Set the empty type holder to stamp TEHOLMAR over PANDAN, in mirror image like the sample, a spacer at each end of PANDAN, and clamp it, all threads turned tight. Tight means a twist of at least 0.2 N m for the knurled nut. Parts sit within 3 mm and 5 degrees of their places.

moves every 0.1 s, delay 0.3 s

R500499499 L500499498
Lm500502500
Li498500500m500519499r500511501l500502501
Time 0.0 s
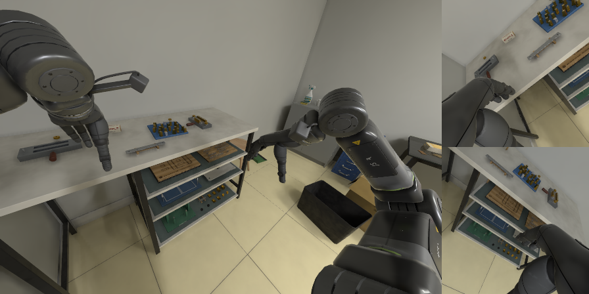C532 R538567336500600500440500580096t515488623i521606624m504606625r487607622l472604602e614566304 L435556325500600500560500420096t515512623i521394624m504394625r487393622l472396602e403531245 E462524

Li496500500m500544485r500542494l502524507
Li495500500m502555462r502563467l506554496
Lm502541456r503551448l507561468
Li498500500m502518469l504538454
Ll502511463
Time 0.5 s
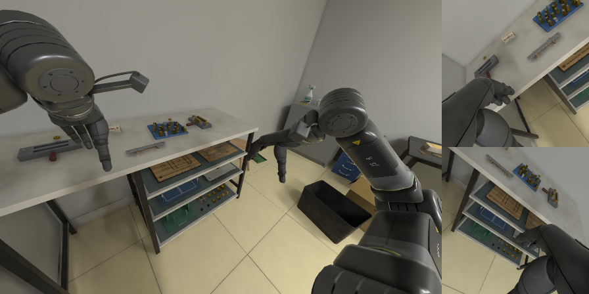C532 R539567337500600500440500580096t515488623i521606624m504606625r487607622l472604602e614566304 L435556325500600500560500420086t515512623i518395624m504427617r487422620l473411608e403531245 E462524

Lm500501494l500500484
Lm500500495r500500495l501499494
Ll500500498 B503498498
Lr500500498 B510494494
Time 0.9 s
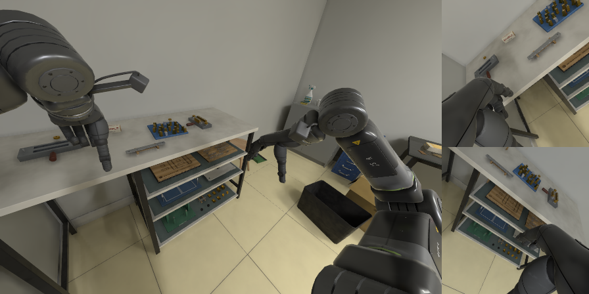C532 R539567337500600500440500580096t515488623i521606624m504606625r487607622l472604602e614566304 L435556325500600500560500420072t515512623i516395624m506456579r490460571l479461563e403531245 E462524

Lr500499499 B520487489
R499500502 B531480483
B540474478
B547470474
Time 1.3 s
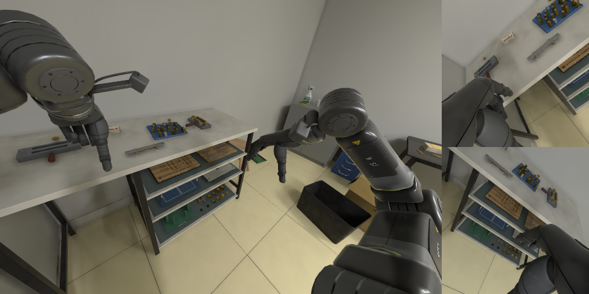C531 R539567337500600500440500580096t515488623i521606624m504606625r487607622l472604602e614567306 L435556326500600500560500420072t515512623i515394624m506456574r490460567l479461560e403531249 E462524

B552466471
B555464469
B557463468
B555464469
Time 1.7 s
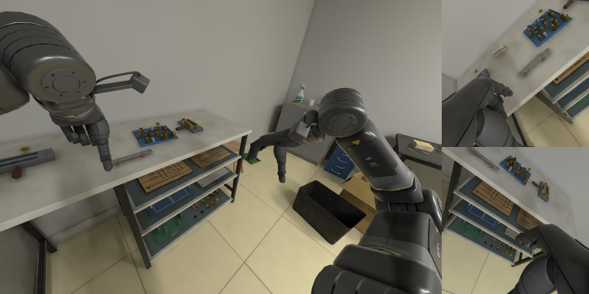C531 R539567337500600500440500580096t515488623i521606624m504606625r487607622l472604602e615566306 L436556326500600500560500420072t515512623i515394624m506456574r490459566l478461560e404531250 E462524

B553465470
B549468473
B542472476
B534478481
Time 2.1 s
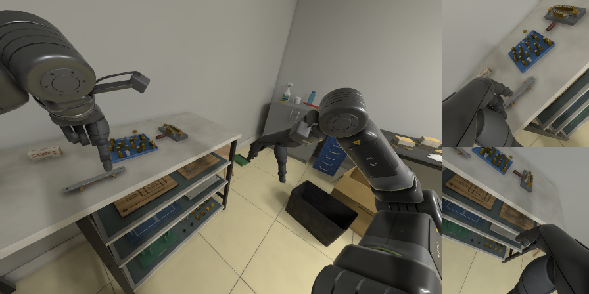C532 R539567336500600499440501580096t515488623i521606624m504606625r487607622l472604602e615566305 L435556325500600500560500420072t515512623i515394624m506456574r490459566l478461560e404531249 E462524

L500497496 B526483485
B516490491
B507496496
B507498496
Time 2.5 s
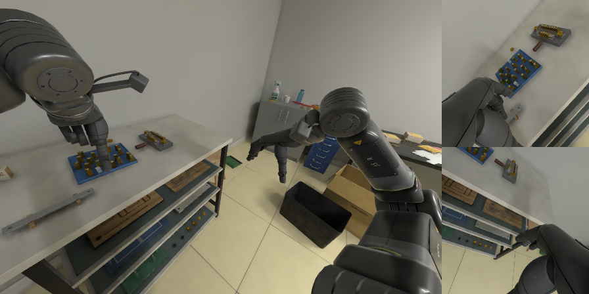C532 R539567336500600499440500580096t515488623i521606624m504606625r487607622l472604602e614566302 L435556325500600500560500420072t515512623i515394624m506456574r490459566l478461560e403530244 E462524

B516495492
B529491486
B540487481
B550484476
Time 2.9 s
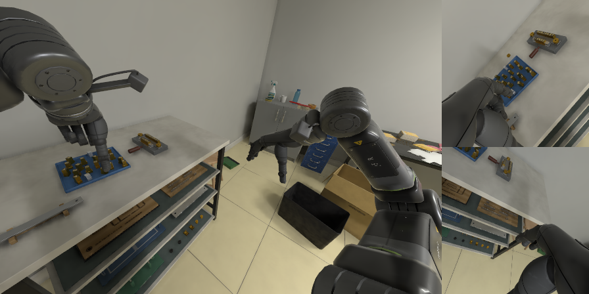C531 R538567336500600500439500580096t515488623i521606624m504606625r487607622l472604602e613566306 L435555325500600500560500420072t515512623i515394624m506456574r490459566l478461560e402531248 E462524

B555481474
B560480471
B562479469
B563479469
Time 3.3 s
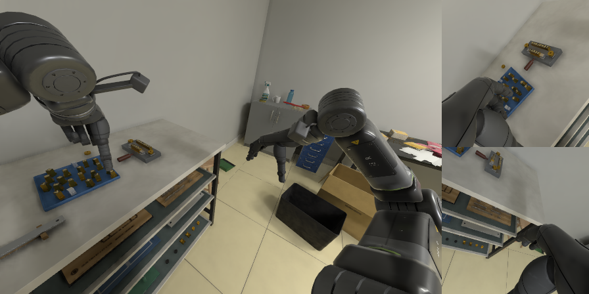C532 R538567337500600499440501580096t515488623i521606624m504606625r487607622l472604602e614566306 L435556326500600500560500420072t515512623i515394624m506456574r490459566l478461560e403531250 E462524

B562478470
B559480472
B553482474
B545485477
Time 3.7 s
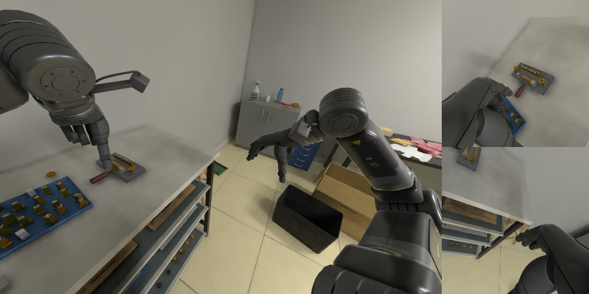C532 R539567337500600500440500580096t515488623i521606624m504606625r487607622l472604602e614566306 L435556326500600500560500420072t515512623i515394624m506456574r490459566l478461560e403531250 E462524

B536488482
B525492488
B515495493
hold
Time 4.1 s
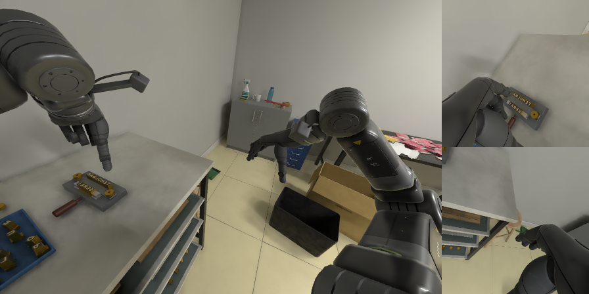C532 R539567336500600499440501580096t515488623i521606624m504606625r487607622l472604602e614566302 L436556325500600499560500420072t515512623i515394624m506456574r490459566l478461560e404530244 E462524

hold
hold
hold
hold
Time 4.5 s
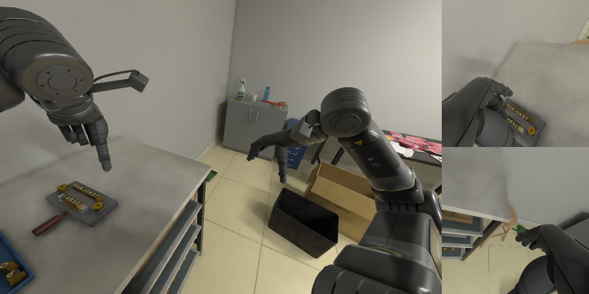C532 R539567336500600500440500580096t515488623i521606624m504606625r487607622l472604602e614566303 L436556325500600500560500420072t515512623i515394624m506456574r490459566l478461560e403530244 E462524

hold
hold
hold
hold
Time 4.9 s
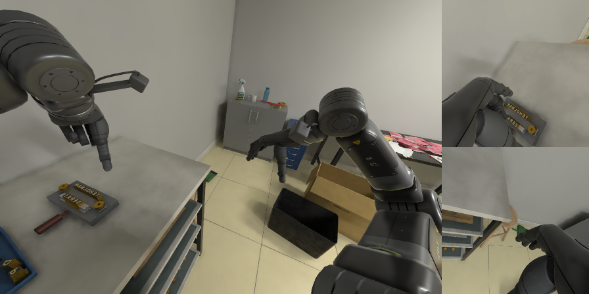C532 R538567336500600500440500580096t515488623i521606624m504606625r487607622l472604602e614566304 L435556326500600500560500420072t515512623i515394624m506456574r490459566l478461560e403531245 E462524

R500493498e499500501 L501492498e501506506
R501484498e497494503 L501483497e505510509
R501475498501500501500e497485503 L501475497501500500500e509507510
R500472498e498479502 L500472497e511503509
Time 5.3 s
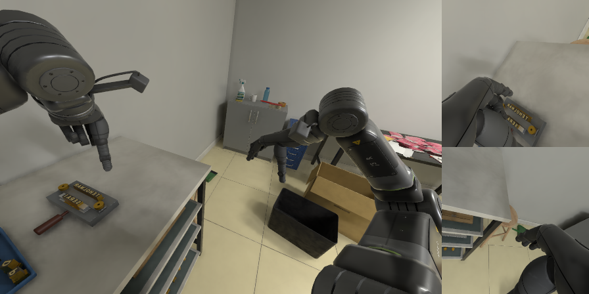C532 R538567336500600500440500580096t515488623i521606624m504606625r487607622l472604602e614566304 L435556326500600500560500420072t515512623i515394624m506456574r490459566l478461560e403531246 E462524

R500474498500500500500e497479503 L500475498e513503510
R499479499e497482503 L499481500499500500500e514505510
R498487500500500499500e496490503 L498490501e514510510
R498496500e496499503 L498498501e510513508
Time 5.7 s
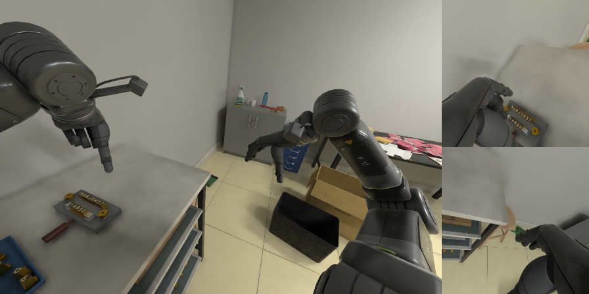C530 R535567341499600500439499579096t515488623i521606624m504606625r487607622l472604602e609568310 L432555329500600501561501420072t515512623i515394624m506456574r490459566l478461560e403543253 E462524

Le505509505
R499501499
hold
R500498498500500500500
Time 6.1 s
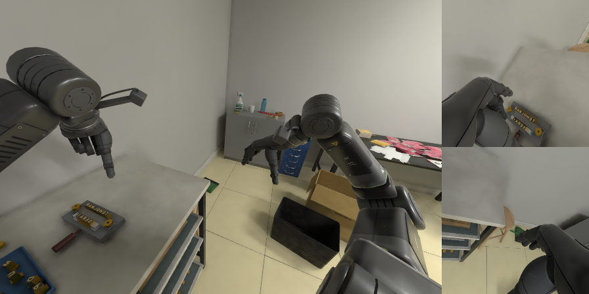C528 R533570344500600500439500579096t515488623i521606624m504606625r487607622l472604602e605573314 L429559333500600500561500421072t515512623i515394624m506456574r490459566l478461560e405554259 E462524

R500498498 E501500
E513501
E536503
E567506
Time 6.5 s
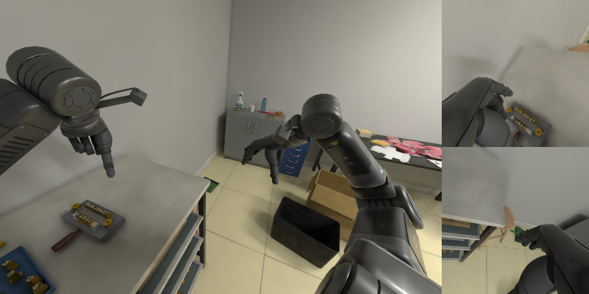C529 R533570343500600500439500579096t515488623i521606624m504606625r487607622l472604602e606572314 L430558332500600500561500421072t515512623i515394624m506456574r490459566l478461560e405553259 E462524

E598509
E626511
E647513
E660514
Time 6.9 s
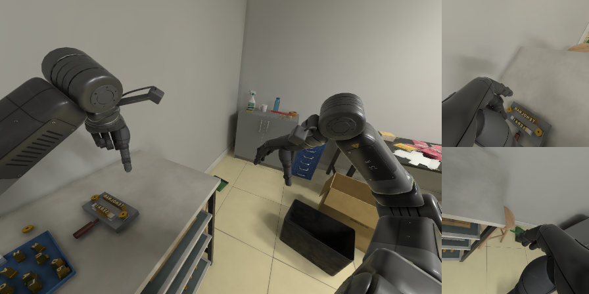C530 R551569337500600500453500588096t515488623i521606624m504606625r487607622l472604602e618571295 L447558342500600500547500412072t515512623i515394624m506456574r490459566l478461560e411552274 E472525

E666514
L499499499 E665514
E654513
E635512
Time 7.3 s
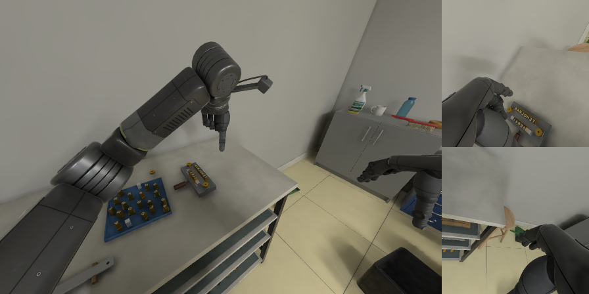C533 R603568288500600500512500599096t515488623i521606624m504606625r487607622l472604602e635570215 L522556352500600500488500401072t515512623i515394624m506456574r490459566l478461560e453551316 E507528

E610510
E579507
hold
hold
